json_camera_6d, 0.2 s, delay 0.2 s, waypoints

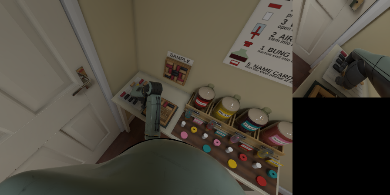R -47 22 882, 11 46 88, -83 -44 34, 10, tips 19 35 148, 21 77 150, 8 52 90, -13 48 80. Base. Head 21 55. Camera 802, 0 -57 -82
{"arm": {"position": [-0.047, 0.022, 0.882], "rotation": [-0.546, 0.768, -0.335, -0.831, -0.443, 0.336], "gripper": 0.010, "thumb": [0.019, 0.035, 0.148], "index": [0.021, 0.077, 0.150], "middle": [0.008, 0.052, 0.090], "ring": [-0.013, 0.048, 0.080]}, "base": [0.000, 0.000, 0.000], "head": [0.372, 0.959]}

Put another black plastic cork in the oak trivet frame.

{"arm": {"position": [-0.073, 0.013, 0.901], "rotation": [-0.554, 0.763, -0.332, -0.830, -0.479, 0.285], "gripper": 0.011, "thumb": [0.019, 0.035, 0.148], "index": [0.021, 0.077, 0.150], "middle": [0.007, 0.052, 0.089], "ring": [-0.013, 0.048, 0.080]}, "base": [0.000, 0.000, 0.000], "head": [0.372, 0.959]}
